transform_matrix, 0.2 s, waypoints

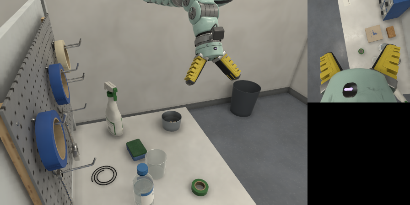R 276 616 453, 3 59 -81, 100 -5 1, 87. Camera 575 1078 736, -23 -80 -55, -96 28 0
matrix: 0.035 0.999 0.034 0.276 0.807 -0.048 0.589 0.616 0.590 0.006 -0.808 0.453; gripper: 0.087

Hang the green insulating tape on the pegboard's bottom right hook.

matrix: 0.035 0.999 0.034 0.276 0.807 -0.049 0.588 0.616 0.589 0.007 -0.808 0.428
